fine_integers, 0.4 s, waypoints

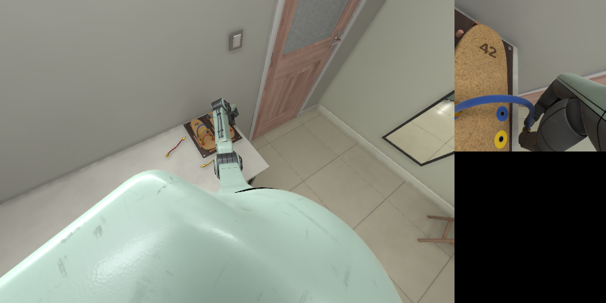R 612 478 864, 17 -35 -92, 81 58 -7, 1, tips 20 41 148, 22 69 149, 8 53 77, -14 51 69. Base. Head 43 60. Camera 79 45 1653, 37 34 -87, 68 -74 0
61245,47816,86420,12621,25053,-3446,70,1970,4148,14806,2159,6931,14938,843,5325,7693,-1366,5054,6880,0,0,0,7425,10491

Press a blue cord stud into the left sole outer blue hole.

60968,48109,88126,13787,26084,-1927,0,2175,5879,14238,2448,5359,14308,843,5459,7560,-1366,5178,6724,9,0,-5,7420,10490
